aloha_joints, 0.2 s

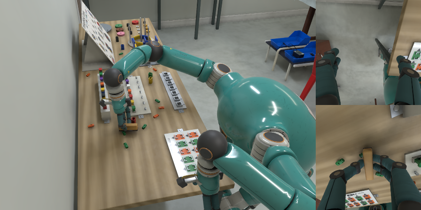R joints 142 55 -88 80 -64 95 -18, 567 -101 841, -12 4 -99, -29 -96 0, 14, tips 0 -16 146, 12 15 147, -12 16 146. L joints 135 110 -64 119 -60 112 -44, 387 361 915, -1 0 -100, 0 -100 0, 126, tips 0 75 145, 12 -74 147, -12 -74 147. Torso joints 230. Base. Camera 608 800 1640, -16 -77 -61, -98 20 0
[2.357, 1.923, -1.122, 2.069, -1.054, 1.948, -0.771, 1.00, 0.000, 0.075, 0.145, 0.012, -0.074, 0.147, -0.012, -0.074, 0.147, 2.478, 0.965, -1.528, 1.396, -1.116, 1.664, -0.308, 0.11, 0.000, -0.016, 0.146, 0.012, 0.015, 0.147, -0.012, 0.016, 0.146, 0.230, 0.000, 0.000, 0.000]

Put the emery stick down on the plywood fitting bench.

[2.356, 1.921, -1.121, 2.067, -1.054, 1.949, -0.771, 1.00, 0.000, 0.075, 0.145, 0.012, -0.074, 0.147, -0.012, -0.074, 0.147, 2.461, 0.935, -1.534, 1.307, -1.134, 1.680, -0.370, 0.00, 0.000, 0.009, 0.134, 0.012, -0.007, 0.137, -0.012, -0.003, 0.138, 0.230, 0.000, 0.000, 0.000]
